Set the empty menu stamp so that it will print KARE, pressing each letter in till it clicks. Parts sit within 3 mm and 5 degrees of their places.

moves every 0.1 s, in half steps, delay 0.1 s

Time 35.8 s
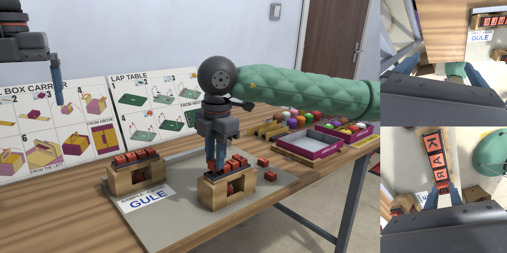C520 R514583400500600500558500418027e639545401 L422536372500600500595500531110e387503253

R502518498
R504516498
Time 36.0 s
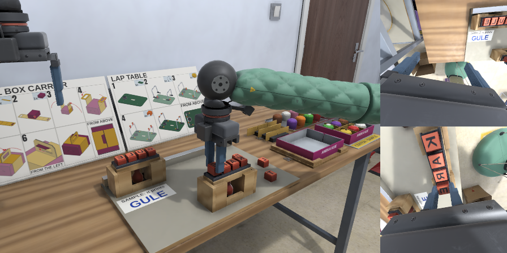C520 R514585399500600500558500418027e639546400 L422536372500600500595500531110e387503253

R502518498
R502522498
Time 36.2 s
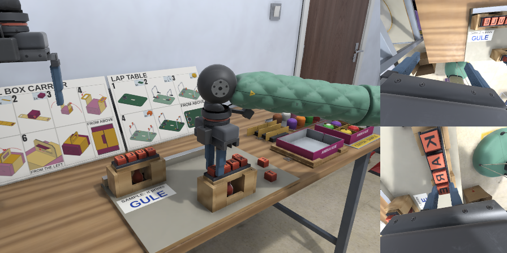C520 R514586400500600500558500418027e640547400 L422536372500600500595500531110e387503253

R502526498
R502528498
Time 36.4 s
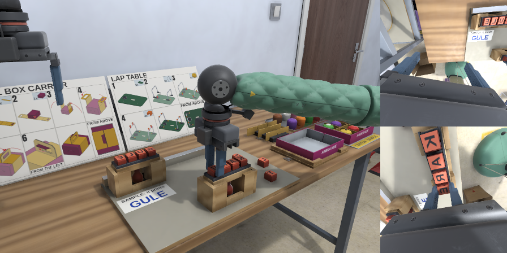C520 R514587400500600500558500419027e639547400 L422536372500600500595500531110e387503253

R502530498
R502528498
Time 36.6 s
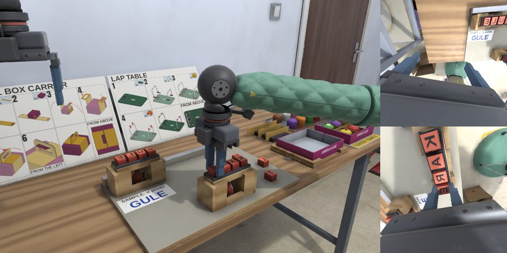C520 R514587400500600500558500419027e639547400 L422536372500600500595500531110e387503253

R502516498
R502504498
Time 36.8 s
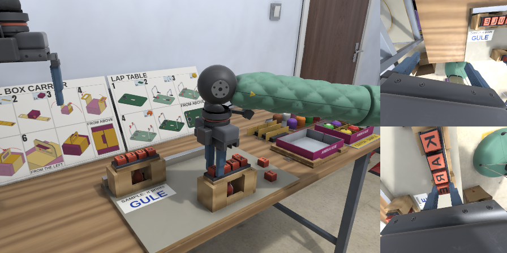C520 R514587400500600500558500419027e639547400 L422536372500600500595500531110e387503253

R502502498
hold
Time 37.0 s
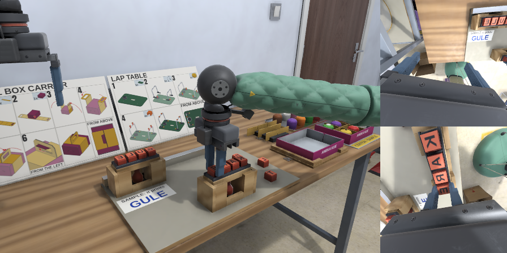C520 R514587400500600500558500419027e639547400 L422536372500600500595500531110e387503253

hold
R502502498502500500517
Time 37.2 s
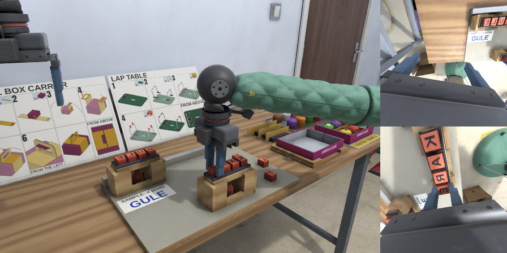C520 R514587400500600500558500419027e639547400 L422536373500600500595500531110e387503253

hold
hold
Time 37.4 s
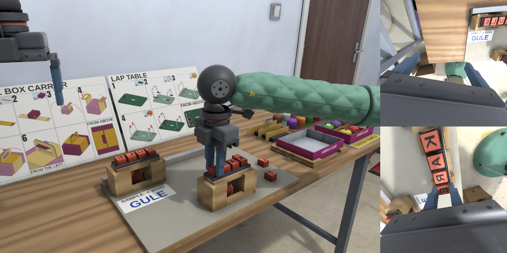C520 R514587400500600500558500419027e639547400 L422536372500600500595500531110e387503253

hold
hold
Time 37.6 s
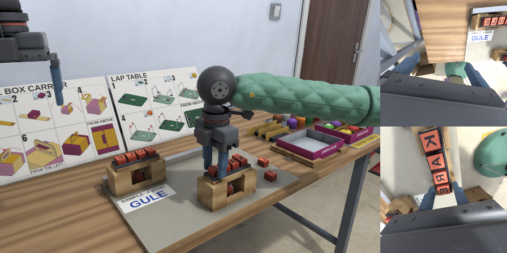C520 R514587400501600501558500419044e639547400 L422536372500600500595500531110e387503253

hold
hold
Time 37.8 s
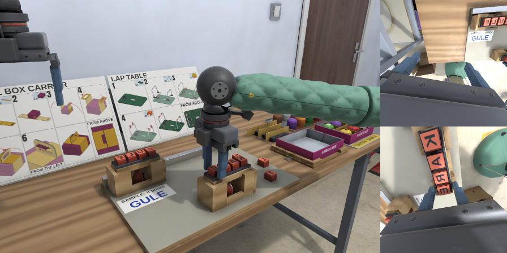C520 R514587400501600501558500419044e639547400 L422536372500600500595500531110e387503253

hold
hold
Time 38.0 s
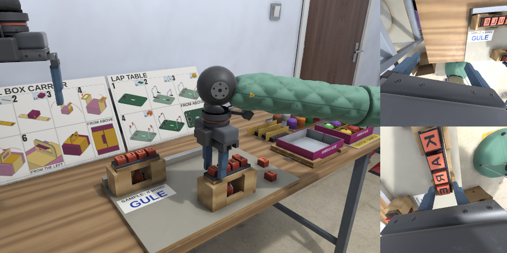C520 R514587400500600501558500419044e639547400 L422536372500600500595500531110e387503253

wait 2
R502480498
R502460498500500502540
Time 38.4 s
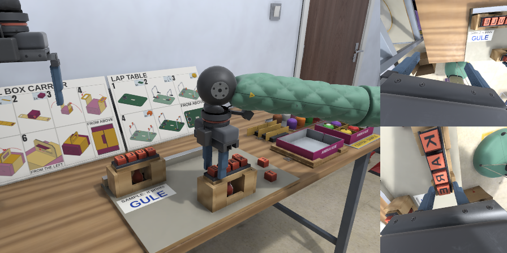C520 R514587400500600501558500419044e639547400 L422536372500600500595500531110e387503253

R502428498500500502540
R504406498500500500540
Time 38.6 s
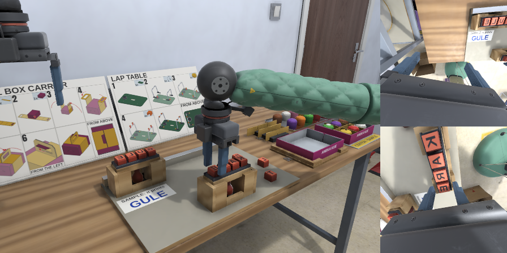C520 R514583399500600500558500419044e639546400 L422536372500600500595500531110e387503253

R502396498500500500540e482432533
R502404498500500500534e485418537
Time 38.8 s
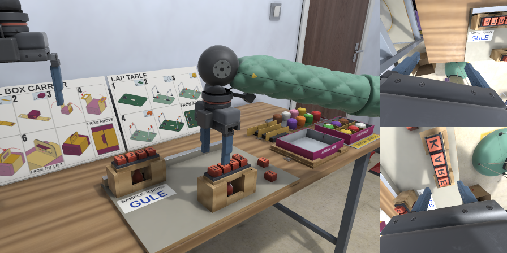C520 R514574400500600501558501419076e638542402 L422536372500600500595500531110e387503253

R502436500e488444523
R502468498
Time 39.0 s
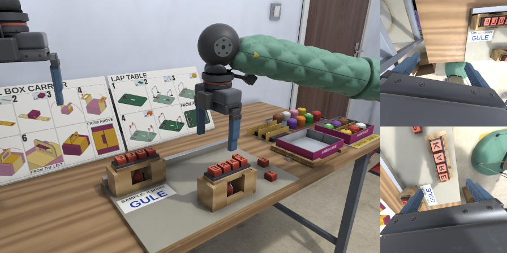C520 R514564399500600501558501419110e638533407 L422536372500600500595500531110e387503253

R504488498
hold
